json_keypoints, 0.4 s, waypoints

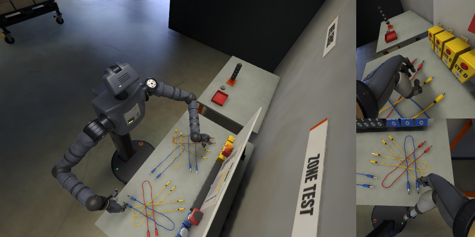R 346 -385 137, -28 58 -77, 85 -23 -48, 96, tips 15 -12 123, 21 106 124, 4 106 125, -13 107 122, -28 104 102. L 598 299 104, 36 1 -93, 1 -100 0, 12, tips 17 -28 107, 18 -66 108, 6 -44 74, -10 -40 66, -21 -39 60. Base. Camera 638 -401 1311, -25 52 -82, 82 57 11
{"right": {"points": [379.4, -454.3, 229.4, 297.1, -371.6, 164.8, 395.5, -398.4, 109.4], "thumb": [15.0, -12.1, 123.1], "index": [21.1, 105.7, 124.2], "middle": [4.0, 106.4, 125.3], "ring": [-12.5, 106.8, 121.6], "little": [-28.2, 104.4, 102.2]}, "left": {"points": [555.0, 298.2, 216.2, 598.0, 283.0, 104.0, 597.7, 314.8, 104.1], "thumb": [17.3, -27.9, 106.8], "index": [17.8, -65.9, 107.7], "middle": [6.2, -43.5, 73.7], "ring": [-9.8, -40.4, 66.1], "little": [-21.4, -39.3, 59.7]}, "base": [0.0, 0.0, 0.000]}

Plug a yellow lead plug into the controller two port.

{"right": {"points": [379.3, -454.4, 229.1, 297.0, -371.7, 164.7, 395.3, -398.4, 109.2], "thumb": [14.9, -12.0, 123.1], "index": [21.1, 105.6, 124.3], "middle": [3.9, 106.3, 125.3], "ring": [-12.6, 106.7, 121.6], "little": [-28.2, 104.3, 102.2]}, "left": {"points": [566.7, 277.8, 147.1, 617.8, 273.4, 37.4, 610.7, 305.0, 37.6], "thumb": [17.4, -27.8, 106.9], "index": [17.8, -66.1, 107.8], "middle": [6.2, -43.5, 73.8], "ring": [-9.8, -40.4, 65.4], "little": [-21.1, -39.3, 59.8]}}
